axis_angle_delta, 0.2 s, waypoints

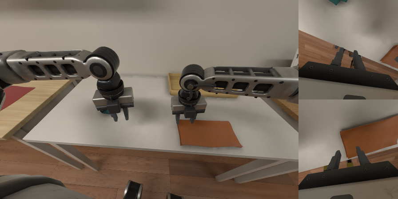R 394 -71 88, 2 -14 -99, 19 -97 15, 48. L 316 176 137, 0 0 -100, 37 -93 0, 30. Base. Camera 120 20 447, 70 17 -69, 23 -97 0

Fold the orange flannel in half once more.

right position: 0.1 0.1 -0.1; rotation: 0.49 -0.46 -0.74 0.4
left position: 0.0 0.1 0.0; rotation: 0.85 0.47 -0.25 0.3
base: 0.0 0.0 0.0
